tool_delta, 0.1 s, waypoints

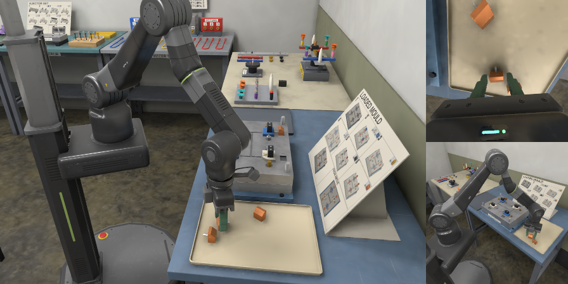R 9 658 735, 0 100 0, 20 0 -98, 44. Base. Camera 687, -1 49 87, 100 2 0

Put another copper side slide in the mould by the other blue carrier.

R500500502 B500500500
